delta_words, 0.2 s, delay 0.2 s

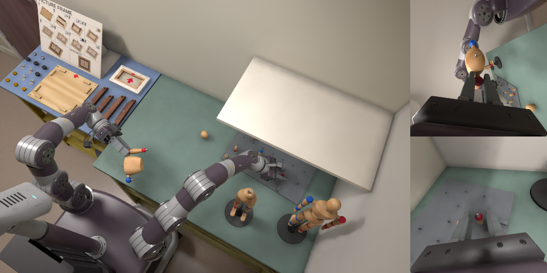R 348 1229 415, 77 64 -7, -9 0 -100, 34. L -295 1030 438, 73 22 -65, 16 87 47, 20. Base. Camera 1284, 0 90 44, 100 0 0

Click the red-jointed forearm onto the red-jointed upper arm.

R right 2 down 2 tipaway 0 L right 0 tipaway 0 close 20 B500500500
